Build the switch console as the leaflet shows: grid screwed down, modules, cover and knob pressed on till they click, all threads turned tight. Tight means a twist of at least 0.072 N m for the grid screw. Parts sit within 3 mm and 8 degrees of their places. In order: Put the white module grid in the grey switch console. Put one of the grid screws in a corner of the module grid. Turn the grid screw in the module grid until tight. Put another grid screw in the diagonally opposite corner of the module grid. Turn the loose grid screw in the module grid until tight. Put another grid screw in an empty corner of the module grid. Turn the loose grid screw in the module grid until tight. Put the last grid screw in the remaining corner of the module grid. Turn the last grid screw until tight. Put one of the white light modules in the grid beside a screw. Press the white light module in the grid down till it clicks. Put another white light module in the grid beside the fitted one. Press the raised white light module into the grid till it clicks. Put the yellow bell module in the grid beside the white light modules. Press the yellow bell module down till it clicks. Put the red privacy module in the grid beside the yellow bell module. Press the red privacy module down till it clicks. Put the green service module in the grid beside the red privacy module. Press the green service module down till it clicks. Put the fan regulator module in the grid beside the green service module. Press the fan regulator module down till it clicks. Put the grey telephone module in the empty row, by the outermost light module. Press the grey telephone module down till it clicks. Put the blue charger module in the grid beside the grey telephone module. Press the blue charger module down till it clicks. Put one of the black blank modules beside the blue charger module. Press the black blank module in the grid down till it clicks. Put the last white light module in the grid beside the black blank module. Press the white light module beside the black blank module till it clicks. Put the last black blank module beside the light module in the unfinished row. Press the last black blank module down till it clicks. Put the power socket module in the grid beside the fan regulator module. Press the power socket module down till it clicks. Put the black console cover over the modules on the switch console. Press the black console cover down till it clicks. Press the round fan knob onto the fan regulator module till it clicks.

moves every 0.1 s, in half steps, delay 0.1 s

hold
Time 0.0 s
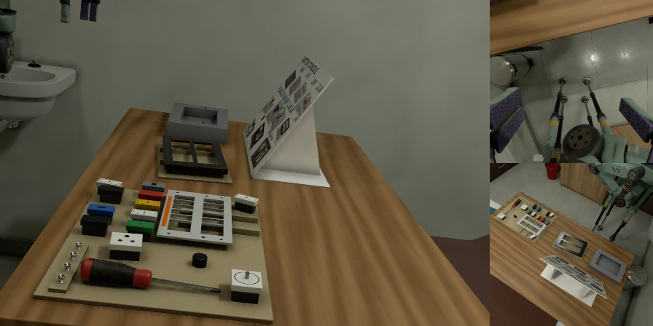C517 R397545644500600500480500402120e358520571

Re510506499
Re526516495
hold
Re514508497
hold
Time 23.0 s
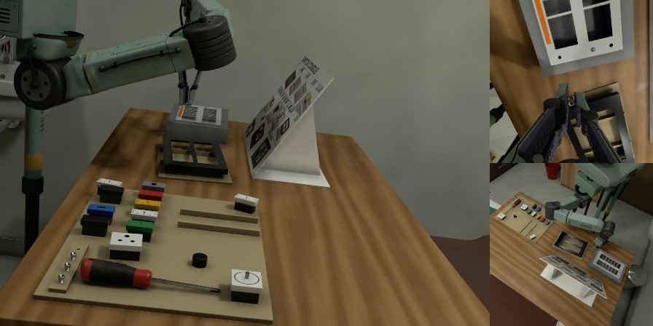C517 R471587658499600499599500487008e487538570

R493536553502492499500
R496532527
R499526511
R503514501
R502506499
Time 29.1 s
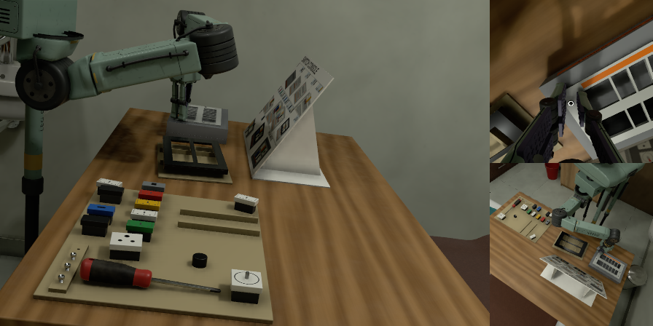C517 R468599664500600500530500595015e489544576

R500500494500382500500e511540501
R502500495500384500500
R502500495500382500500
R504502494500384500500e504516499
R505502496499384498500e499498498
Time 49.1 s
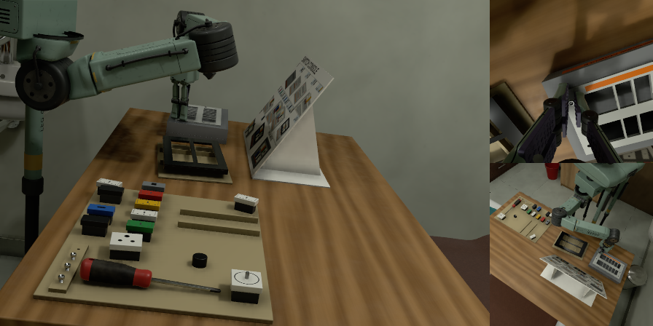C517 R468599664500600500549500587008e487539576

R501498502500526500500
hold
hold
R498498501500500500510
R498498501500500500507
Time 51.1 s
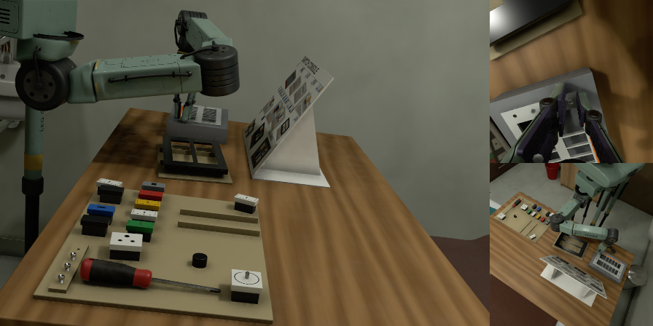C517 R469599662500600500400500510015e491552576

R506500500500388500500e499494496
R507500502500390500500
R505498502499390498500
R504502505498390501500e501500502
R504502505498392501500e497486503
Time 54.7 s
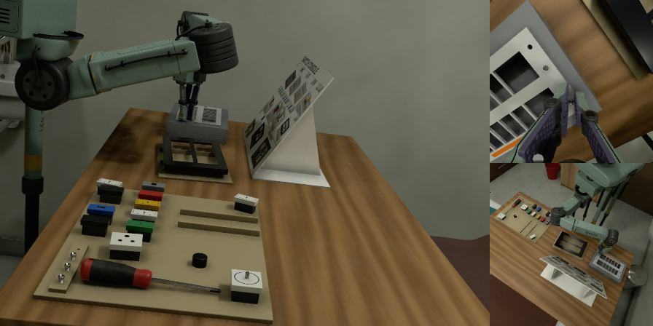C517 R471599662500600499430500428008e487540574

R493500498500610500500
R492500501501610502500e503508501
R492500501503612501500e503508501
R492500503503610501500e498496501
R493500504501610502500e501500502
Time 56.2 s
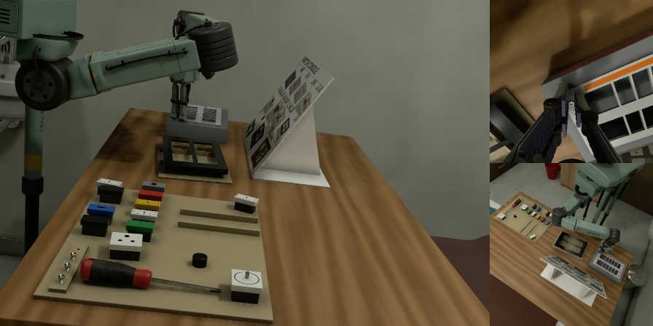C517 R468599664500600499554501584008e488541576

hold
R500500500
R500500500500500500510
R500500500500500500508
hold
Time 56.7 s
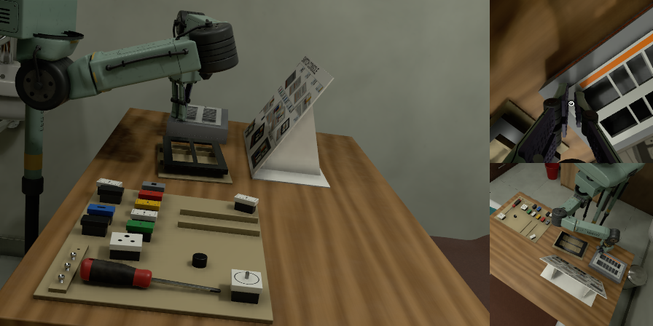C517 R468599665500600500558500581011e488541576

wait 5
R500502500
hold
hold
R500484500
R502462495
R505444473500496500500
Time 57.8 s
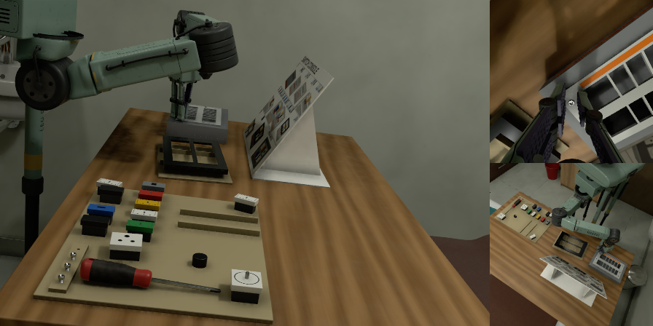C517 R468597664500600500558500581016e487539576

R509438446500490500500
R514452413500478500500e494498415
R518470386498464501500e495518387
R520488368498454501500e491536376
R516496370498450501500e483542377
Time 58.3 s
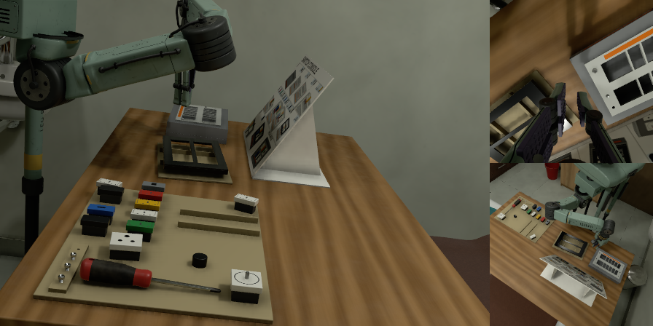C517 R471585644500600501541499591016e485540552

R515500370498448501500e463524373
R512500369498448501500e439502367
R509500366498448501500e425502369
R508502368498450501500e415508377
R506502369498450501500e398502383
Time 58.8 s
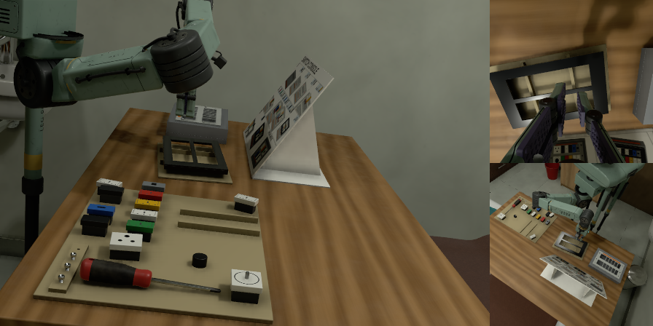C517 R474585609500600501496499600016e469545517

R501500368498448501500e380492391
R500500365496446501500e368492399
R499500367498448501500e361494417
R495502368498448501500e354498427
R492500367498450501500e355498446
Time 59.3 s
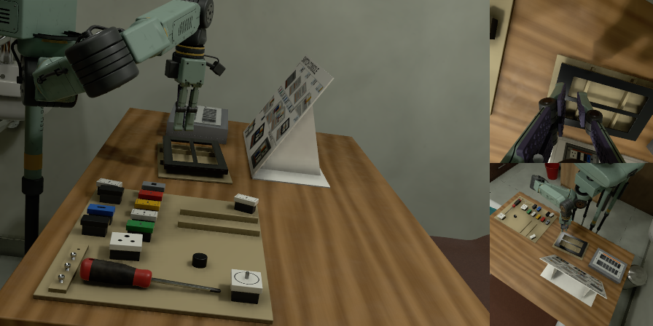C517 R475585575500600501451499587016e434544493

R490500368498448501500e355498461
R489500369498450501500e363494477
R486500367498448501500e369494488
R483500366498448501500e379498497
R480500369498448501500e392500505
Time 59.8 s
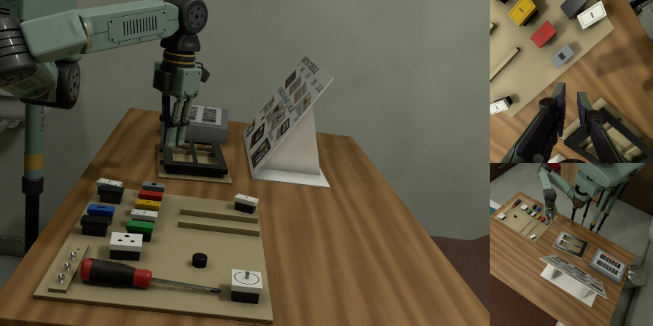C517 R471585536500600501415499552016e398544487

R478500370497450499500e401496513
R477500371497450499500e415494517
R473500367498448501500e426492519
R470500369498448501500e440500516
R468500371498448501500e451490519
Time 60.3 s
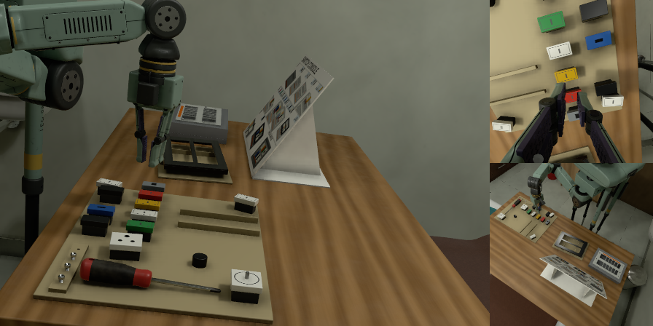C517 R465585506500600501401500513016e377544490

R466502370498448501500e462500513
R466502372497450499500e472502510
R463506375497450499500e479504507
R461512376496450501500e487514500
R464528390496458501500e494528494
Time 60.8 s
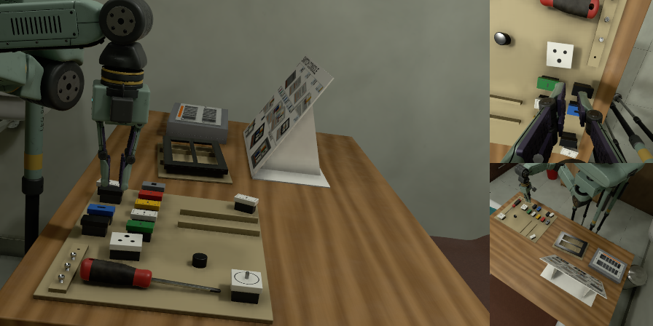C517 R455586473500600501405501468016e369546493

R471544409498466501500e491518499
R479554438498480501500e492504503
R490552465498490501500e496508499
R499544484e495516498
R500532494497498499500e494510500
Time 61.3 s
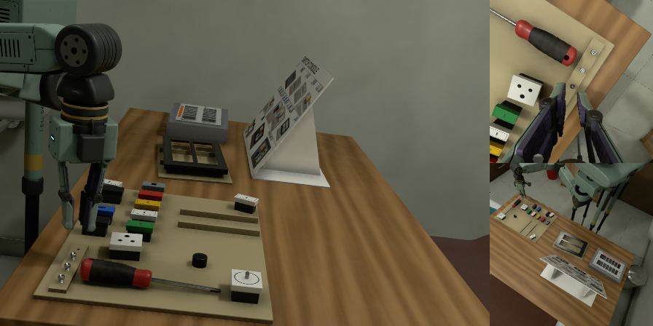C517 R449597455500600501415500448016e368550492

R500516500e494504502
Re498502501
hold
hold
R502510499
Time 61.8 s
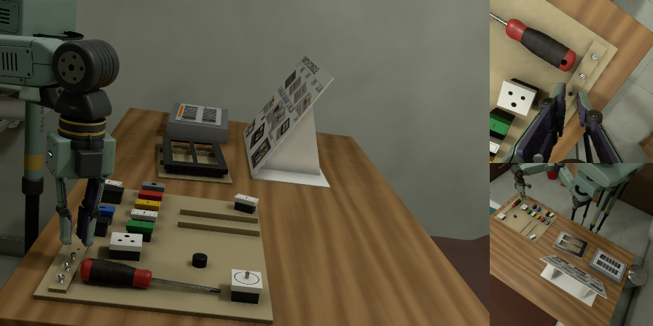C517 R449600455500600500415500448016e367550492

R503522501
R503526501
R500522500
R500518500
R500516500
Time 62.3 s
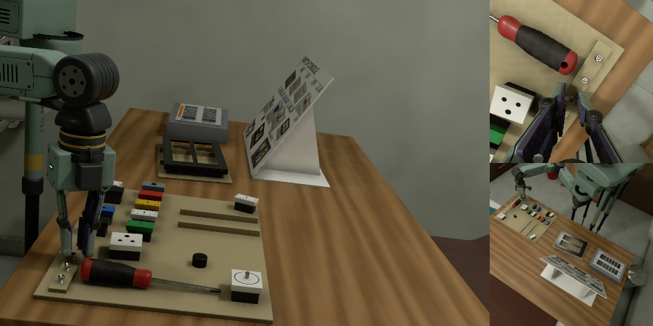C517 R449606455500600500415500448016e367553492

R500510500
hold
R500502500
R500500500500500500484
R500500500
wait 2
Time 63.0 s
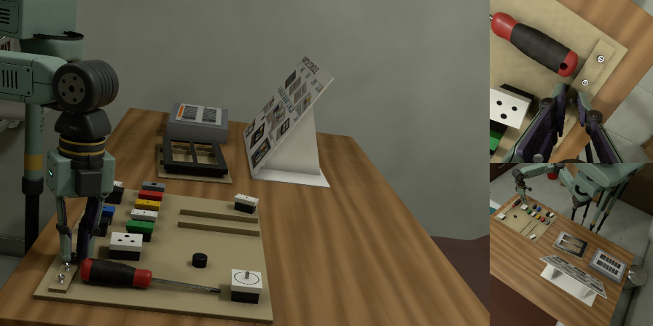C517 R449607455500600500415500448016e367554492

hold
hold
hold
hold
hold
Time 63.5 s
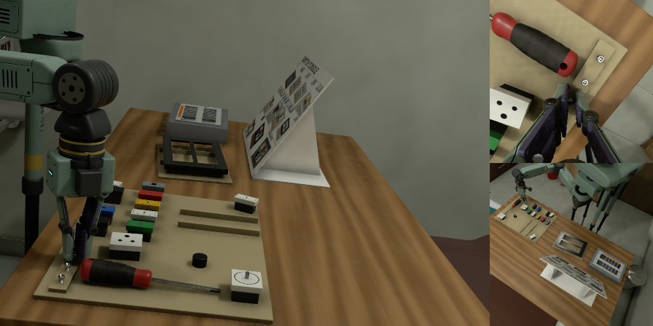C517 R449607455500600500415500448008e367554492

hold
hold
hold
R500482500
R501460502
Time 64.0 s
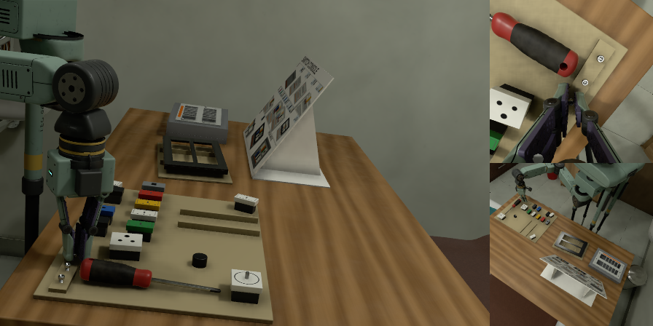C517 R449606455500600500415500448008e367553492

R504432511
R508418529501496502500
R517422562501488502500
R526436595500480500500
R531460614500476500500
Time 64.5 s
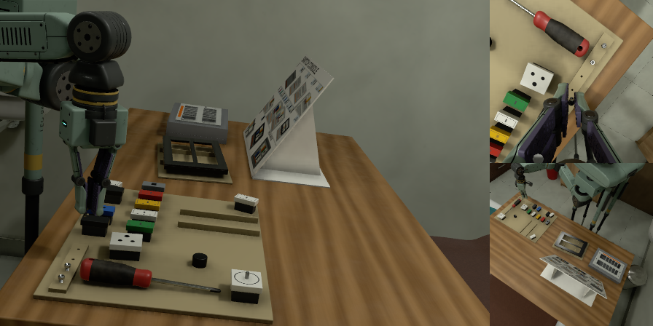C517 R453588467500600499419499441008e368544494

R532480622503472501500
R530496625504470501500
R531500627502470499500e520490495
R532500631502470499500e530484494
R532502631503470501500e542480492
